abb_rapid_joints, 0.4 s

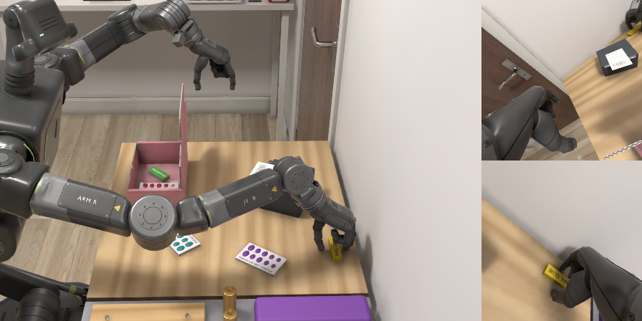R joints 90 16 -56 44 41 -68 22, 779 -204 19, 0 -9 -100, 100 -1 0, 26, tips 15 19 125, 15 75 125, 6 44 74, -10 40 67, -21 39 60. L joints 111 59 -69 116 75 -93 55, 512 244 192, 0 0 -100, -100 0 0, 52, tips 15 -1 124, 15 -92 126, 6 -43 74, -10 -40 66, -21 -39 59. Torso joints 147. Base. Camera 526 -1289 1000, 3 82 -57, 100 -3 1
T_ROB_R: MoveAbsJ [89.7,15.7,-56.1,43.9,40.9,-67.8,22.3], vmax, fine, tool0;
T_ROB_R: g_MoveTo 25.7;
T_ROB_R: Set_thumb [15.0,18.7,124.5];
T_ROB_R: Set_index [15.2,75.0,125.3];
T_ROB_R: Set_middle [6.3,43.8,74.5];
T_ROB_R: Set_ring [-10.0,40.0,66.6];
T_ROB_R: Set_little [-21.4,39.0,60.1];
T_ROB_L: MoveAbsJ [110.9,58.7,-69.0,116.2,74.8,-92.5,54.7], vmax, fine, tool0;
T_ROB_L: g_MoveTo 51.5;
T_ROB_L: Set_thumb [14.9,-1.2,124.2];
T_ROB_L: Set_index [14.8,-92.1,125.6];
T_ROB_L: Set_middle [6.3,-43.3,74.1];
T_ROB_L: Set_ring [-10.0,-40.1,65.9];
T_ROB_L: Set_little [-21.1,-38.7,59.4];
Set_torso [146.6];
Set_base [0.0,0.0,0.0];

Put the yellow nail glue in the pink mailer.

T_ROB_R: MoveAbsJ [89.4,15.7,-56.2,44.1,40.8,-67.7,22.5], vmax, fine, tool0;
T_ROB_R: g_MoveTo 16.1;
T_ROB_R: Set_thumb [15.1,25.9,124.5];
T_ROB_R: Set_index [15.3,67.8,125.3];
T_ROB_R: Set_middle [6.3,43.9,74.5];
T_ROB_R: Set_ring [-10.4,40.1,66.5];
T_ROB_R: Set_little [-21.2,39.1,59.4];
T_ROB_L: g_MoveTo 51.8;
T_ROB_L: Set_thumb [15.0,-2.0,124.0];
T_ROB_L: Set_middle [6.4,-43.3,74.2];
T_ROB_L: Set_ring [-10.1,-40.1,65.9];
T_ROB_L: Set_little [-20.9,-38.6,59.3];
